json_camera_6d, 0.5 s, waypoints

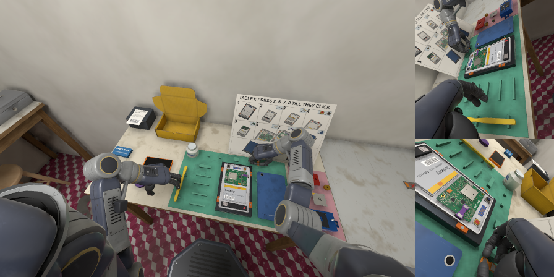R 239 125 768, -1 63 78, -98 -16 12, 1, tips 18 34 106, 19 56 108, 6 43 68, -10 40 61, -21 39 55. L -158 186 587, 1 63 78, -94 26 -20, 78, tips 15 0 124, 24 -93 125, 6 -93 125, -10 -40 66, -21 -39 60. Base. Camera 696, 0 -63 -78
{"right": {"position": [0.239, 0.125, 0.768], "rotation": [-0.195, 0.763, -0.617, -0.981, -0.156, 0.117], "gripper": 0.001, "thumb": [0.018, 0.034, 0.106], "index": [0.019, 0.056, 0.108], "middle": [0.006, 0.043, 0.068], "ring": [-0.010, 0.040, 0.061], "little": [-0.021, 0.039, 0.055]}, "left": {"position": [-0.158, 0.186, 0.587], "rotation": [0.329, 0.735, -0.592, -0.944, 0.260, -0.202], "gripper": 0.078, "thumb": [0.015, 0.000, 0.124], "index": [0.024, -0.093, 0.125], "middle": [0.006, -0.093, 0.125], "ring": [-0.010, -0.040, 0.066], "little": [-0.021, -0.039, 0.060]}, "base": [0.000, 0.000, 0.000]}

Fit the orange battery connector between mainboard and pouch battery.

{"right": {"position": [0.191, 0.154, 0.723], "rotation": [-0.180, 0.767, -0.616, -0.984, -0.140, 0.114], "gripper": 0.001, "thumb": [0.018, 0.037, 0.104], "index": [0.019, 0.053, 0.106], "middle": [0.006, 0.043, 0.065], "ring": [-0.010, 0.041, 0.059], "little": [-0.021, 0.041, 0.052]}, "left": {"position": [-0.159, 0.186, 0.587], "rotation": [0.329, 0.735, -0.592, -0.944, 0.260, -0.202], "gripper": 0.078, "thumb": [0.015, 0.000, 0.124], "index": [0.024, -0.093, 0.125], "middle": [0.006, -0.094, 0.125], "ring": [-0.010, -0.040, 0.066], "little": [-0.021, -0.039, 0.060]}, "base": [0.000, 0.000, 0.000]}
